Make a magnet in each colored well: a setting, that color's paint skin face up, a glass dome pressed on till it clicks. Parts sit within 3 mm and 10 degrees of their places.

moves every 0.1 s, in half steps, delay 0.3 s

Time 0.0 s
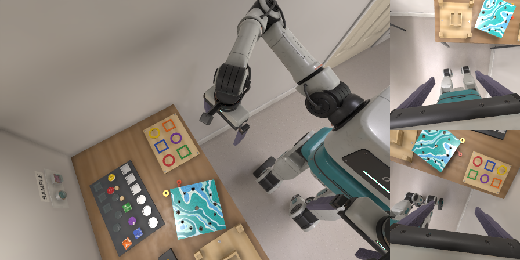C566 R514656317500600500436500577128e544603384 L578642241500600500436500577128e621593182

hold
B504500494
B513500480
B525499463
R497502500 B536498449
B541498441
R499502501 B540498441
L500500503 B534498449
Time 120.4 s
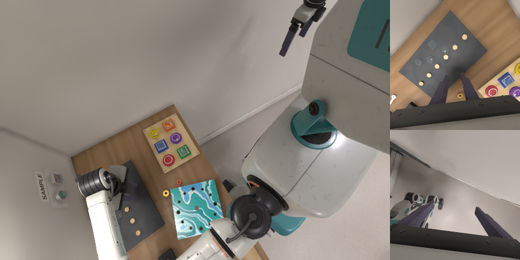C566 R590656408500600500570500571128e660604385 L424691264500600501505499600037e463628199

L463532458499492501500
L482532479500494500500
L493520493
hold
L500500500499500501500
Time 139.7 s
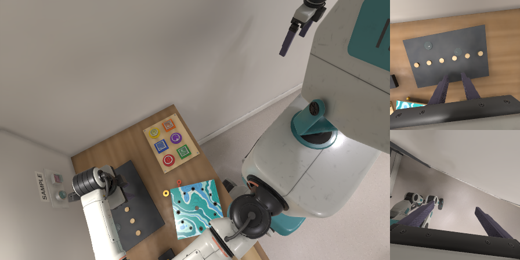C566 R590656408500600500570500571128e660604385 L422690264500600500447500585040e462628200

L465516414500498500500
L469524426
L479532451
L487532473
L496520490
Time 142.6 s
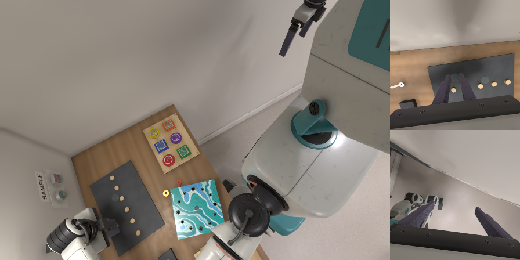C566 R590656408500600500570500571128e660604385 L413695239500600500446500584028e471627191

L557492582501502499500
L557498582503504497500
L558500581
L558500581501502496500
L557500582501502496500
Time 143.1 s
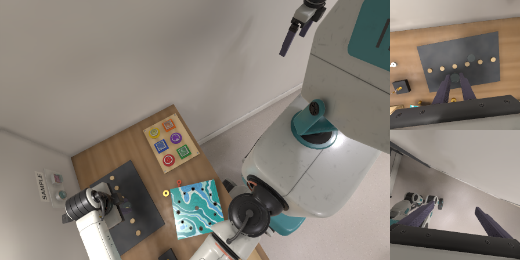C566 R590656408500600500570500571128e660604385 L427691260501600501448500585028e466628195

Re500502500 L555500581503502497500e468496544
L555500581503502497500
L555500581
L557508579503502497500
L552514575503502497500
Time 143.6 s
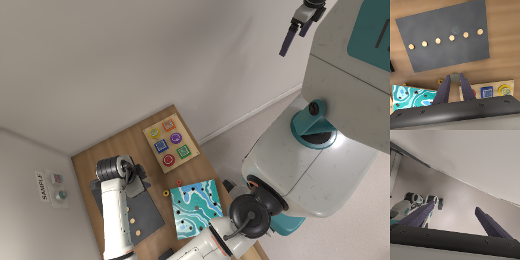C566 R590656408500600500570500571128e660604385 L443690282504600502450500586028e457628207

L547518566
L533524547501502499500
L518528527
L506518511
hold
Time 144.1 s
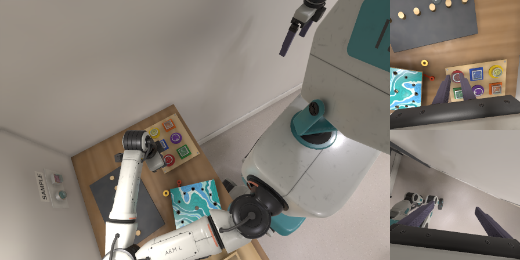C566 R590656408500600500570500571128e660604385 L456695300506600503451500587028e450630223

L500500500
hold
L501502499
L506512503
L511522506
L507522504
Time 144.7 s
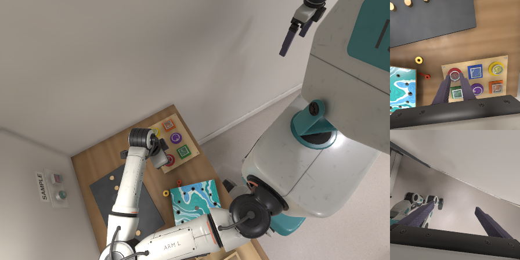C566 R590656408500600500570500571128e660604385 L457697302506600503451500587028e449630224

L501516501
L497508497
L493504496
L496502499499500504500
L500504500497500508500
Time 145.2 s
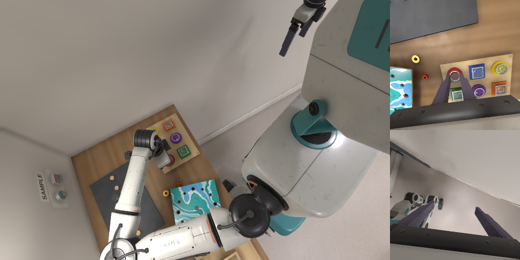C566 R590656408500600500570500571128e660604385 L458702302506600503451500587028e449632225

L501510501494500508500
L501518501496500507500
L501524501
L503530500
L500528500
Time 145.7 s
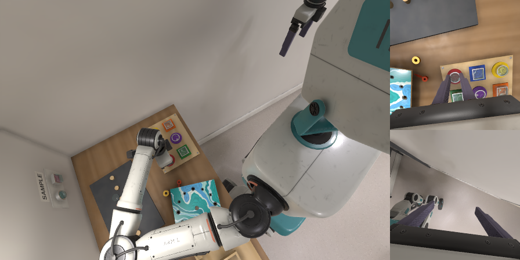C566 R591656408500600500570500571128e660604385 L458703302500600500451499587028e448632227

hold
hold
L500512500e500496500
L500498500
L500496500
L500496500500500500500
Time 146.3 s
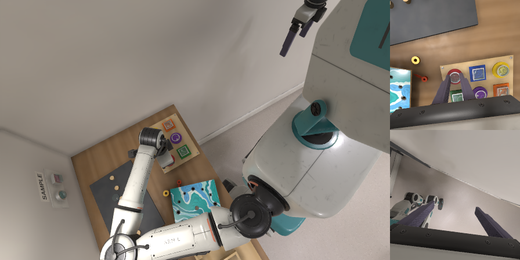C566 R591656408500600500570500571128e660604385 L458703302499600500451499587028e448632228

hold
L501498501
hold
L500502500
L500506500500500500512
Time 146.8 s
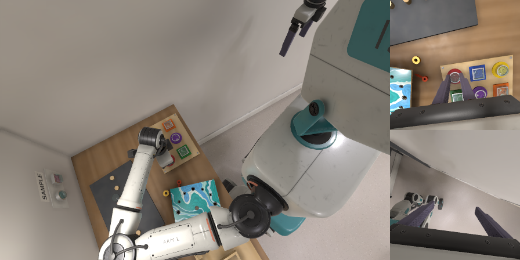C566 R590656408500600500570500571128e660604385 L458703302500600500451500587028e448631228

hold
hold
hold
L500498500
L500482500
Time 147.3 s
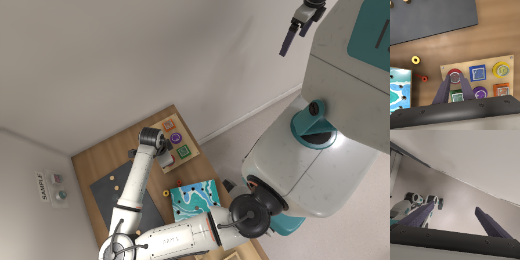C566 R590656408500600500570500571128e660604385 L458703302500600500451500587040e448632228

L497466497500504500500
L484456487500516500500
L465452476500532500500
L441462458500544500500
L422476442500550500500
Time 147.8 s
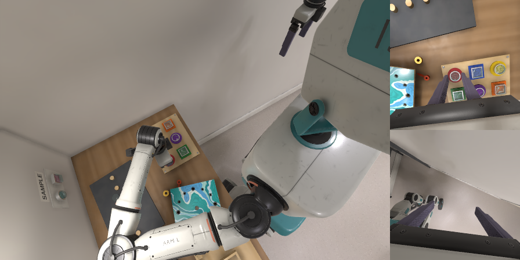C566 R590656408500600500570500571128e660604385 L457697301500600500456500590040e449630226

L412488435500554500500
L411496436499556501500
L411500436499556501500
L412500435499556501500
L412504435499556501500
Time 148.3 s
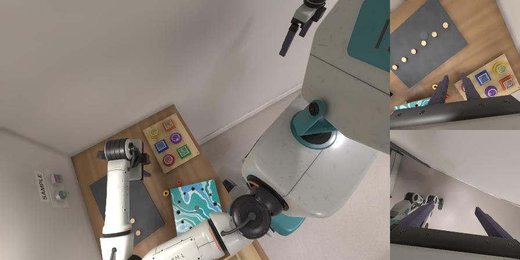C566 R590656408500600500570500571128e660604385 L436690286500600501501499600040e454628213

L414508436499554501500
L419516442499552501500
L428524451500548503500
L450532465500538503500
L473534482499526501500e497498503
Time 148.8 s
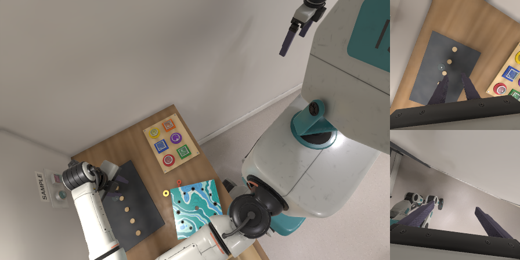C566 R590656408500600500570500571128e660604385 L412692269501600500550499587040e456629208

L489522494499514501500
hold
hold
hold
L500526500
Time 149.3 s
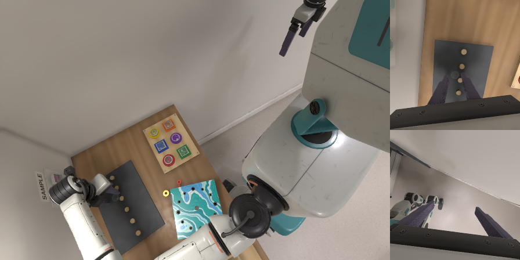C566 R590656408500600500570500571128e660604386 L405698264500600500567500574040e456629209

L500548500
L501536499
L500512500
hold
hold
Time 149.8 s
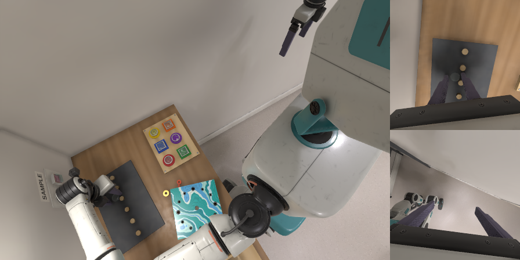C566 R590656408500600500570500571128e660604386 L405705264500600500567500574040e456630209

L500500500500500500480
hold
hold
hold
hold
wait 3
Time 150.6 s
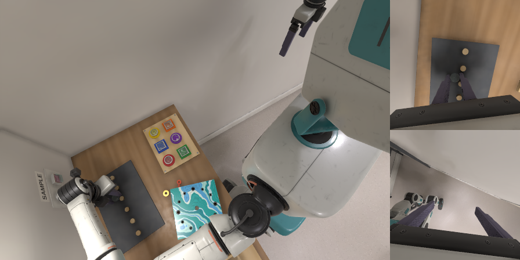C566 R590656408500600500570500571128e660604386 L405705264500600500567500574029e456630209

L500480500
L503460503
L513448513500502500500
L527446527499502499500
L544456549
L561470569497502497500
L569482581
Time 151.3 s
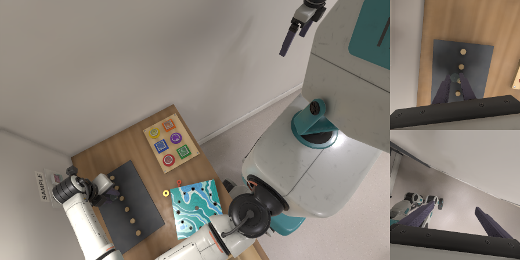C566 R590656408500600500570500571128e660604386 L407697266500600500567500574029e456629209

Re499500499 L572492581497502497500e482494538
L574500579e482490544
L572500581500502497500e480496548
L572500581500504497500
L572500581
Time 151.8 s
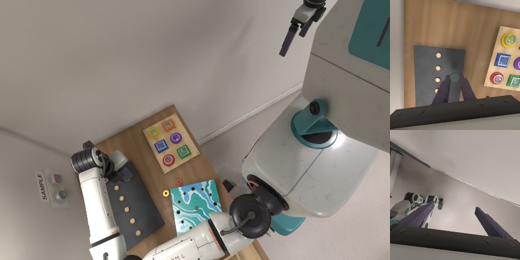C566 R590656408500600500570500571128e660604385 L424690285501600497568501573028e451627219

L572500581500502497500
L572500581499502496500
L571502579
L571506579500502497500
L568512573e499500578
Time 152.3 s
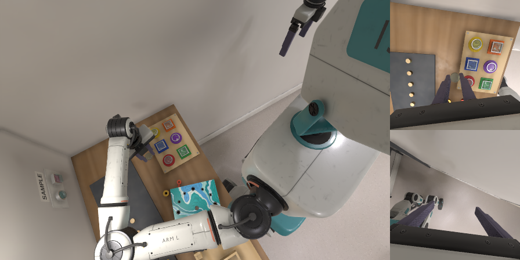C566 R590656408500600500570500571128e660604385 L444690307503600496570501571028e446628237

L559520565500502497500e502502572
L541526547
L524528527
L510518510
hold
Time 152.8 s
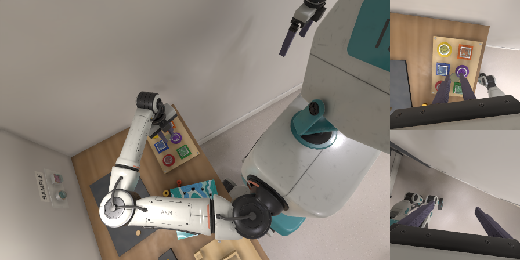C566 R591656408500600500570500571128e660604385 L462694327505600495571500570028e446629257

hold
hold
L504512496
L507524490
L506524492
